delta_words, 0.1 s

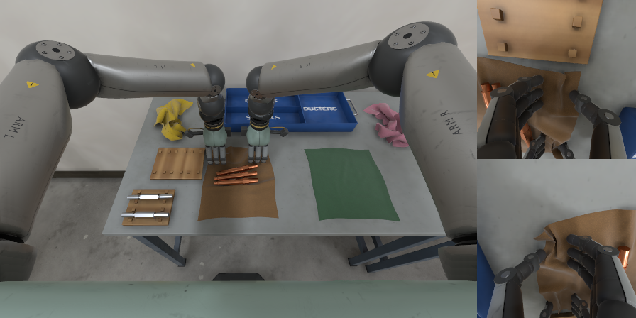R 66 605 456, 1 100 -3, 1 -3 -100, 34, tips 0 -27 145, 23 25 147, 0 25 146, -23 25 147. L -76 605 453, 0 100 -3, -1 3 100, 42, tips 0 30 145, 23 -29 147, 0 -29 147, -23 -29 147. Base. Head 0 54. Camera 624, 0 81 58, 100 0 0

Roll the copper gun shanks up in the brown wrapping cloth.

R down 3 near 2 tipaway 0 close 15t500513496i500492498m500494499r500492498 L down 3 near 2 tipnear 1 close 18t500485496i500508498m500508498r500508498 B500500500 E499500
